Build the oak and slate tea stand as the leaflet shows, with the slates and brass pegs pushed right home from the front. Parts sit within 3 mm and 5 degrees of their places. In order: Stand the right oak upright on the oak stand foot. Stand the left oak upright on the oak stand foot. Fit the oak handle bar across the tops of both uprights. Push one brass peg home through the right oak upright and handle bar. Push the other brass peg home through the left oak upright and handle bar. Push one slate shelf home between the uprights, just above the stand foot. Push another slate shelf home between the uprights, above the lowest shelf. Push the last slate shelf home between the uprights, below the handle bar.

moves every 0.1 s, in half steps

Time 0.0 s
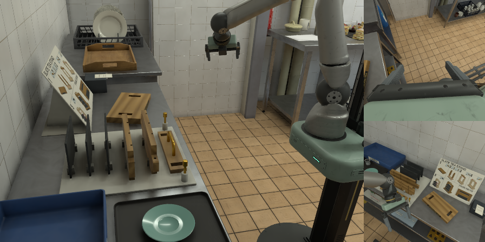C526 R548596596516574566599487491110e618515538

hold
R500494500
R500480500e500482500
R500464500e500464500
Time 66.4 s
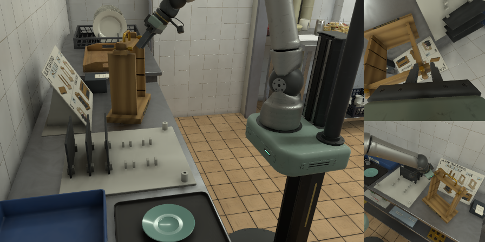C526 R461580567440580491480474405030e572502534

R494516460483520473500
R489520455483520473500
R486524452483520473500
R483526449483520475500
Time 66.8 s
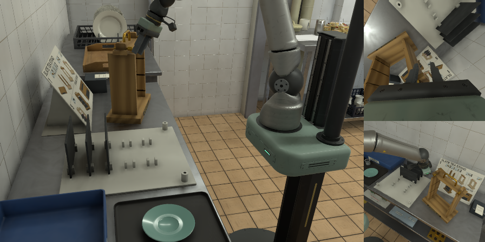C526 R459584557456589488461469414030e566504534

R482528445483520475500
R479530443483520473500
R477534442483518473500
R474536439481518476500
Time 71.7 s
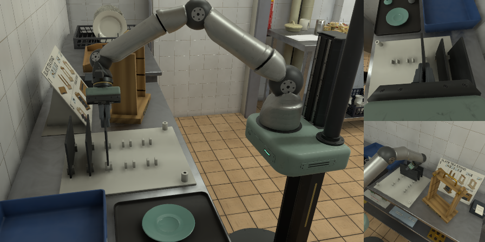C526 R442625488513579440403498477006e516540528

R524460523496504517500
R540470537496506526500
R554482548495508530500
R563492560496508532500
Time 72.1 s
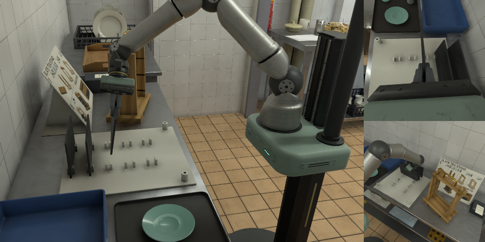C526 R450619495495578437404480482006e530525534

R567500568496508532500
R568504571496508532500
R566508574496508534500
R563512579496508534500
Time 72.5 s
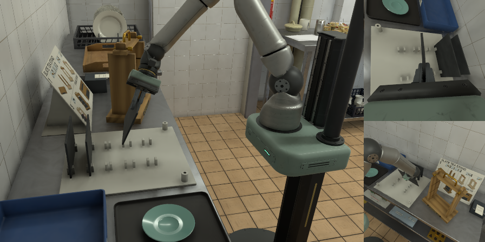C526 R465620510471572436411455489006e546515544

R560514582496506532500
R556516583496506532500e548502568
R554520583496506534500e544512574
R551522586496508534500
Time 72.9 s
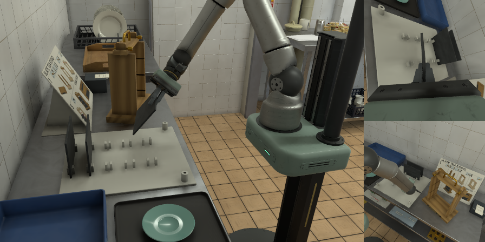C526 R477624529451560436425434496006e557515559

R547522585496508534500
R541524589496506534500
R538528591497506536500
R533530595497506536500
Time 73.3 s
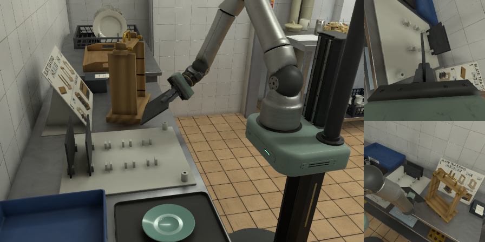C526 R487630548434543438444417502006e564524576

R528530594497506536500
R522532595499506535500
R516534595501506535500
R508534595501506537500
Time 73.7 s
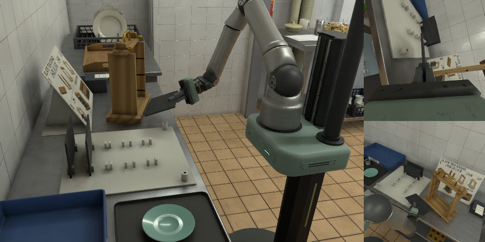C526 R491636566424525440465406505006e571540595

R499534591503506536500
R488532582504504532500
R476526568505502530500
R471518549506500523500
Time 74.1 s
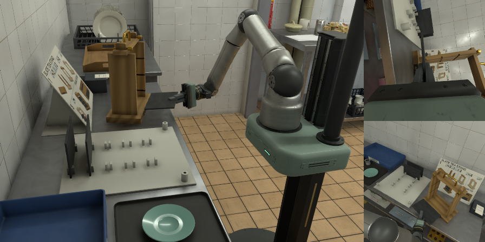C526 R489644587418504443493400503006e573560606

R473510530506500515500
R479502514504500507500
R486500503
R494498500500500502500
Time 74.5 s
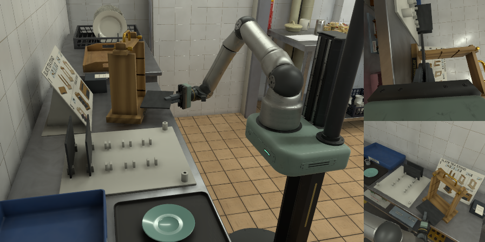C526 R485646591418501443499400500006e571566607

hold
hold
R500498500501500504500
hold
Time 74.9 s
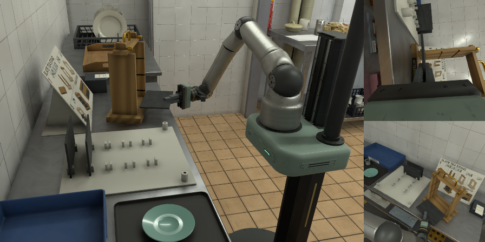C526 R484646591418500443500400500006e571566607

hold
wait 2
R498498500
R496496501
R492496500
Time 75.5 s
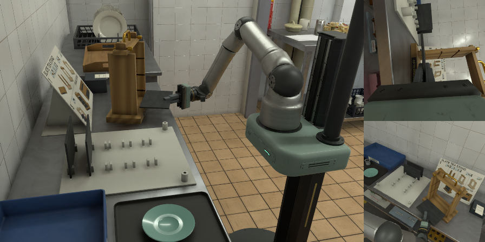C526 R484646591418500443500400500006e571566607

R486498502
R478500502
R469498502
R455498501
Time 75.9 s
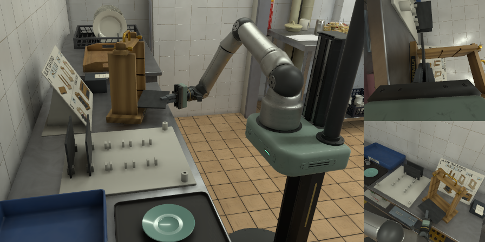C526 R480646592418500443500400500006e568567607

R443498502
R435498502
R435498504
R439498503
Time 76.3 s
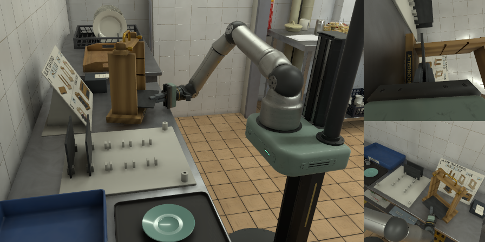C526 R466646592418500443500400500006e561571606

R449498503
R464498503
R476498502
R488498501
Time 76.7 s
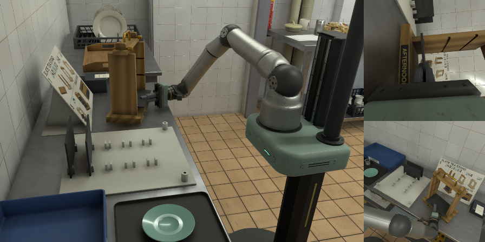C526 R457646593418500443500400500006e556574604

R494498500
hold
hold
R498498499500500500518
hold
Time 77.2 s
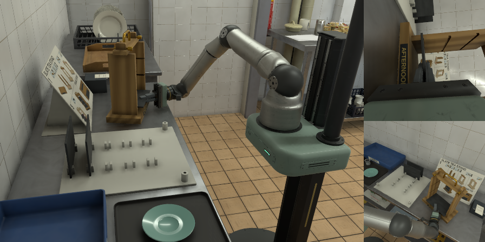C526 R456646593418500443500400500017e555574604

hold
hold
hold
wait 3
R502502501
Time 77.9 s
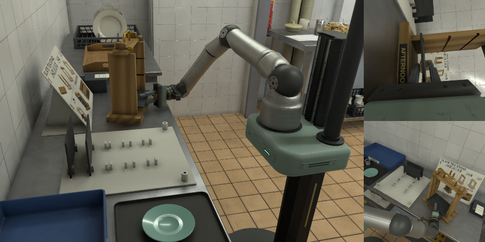C526 R456646593418500443500400500024e555574604

hold
hold
hold
R505500503
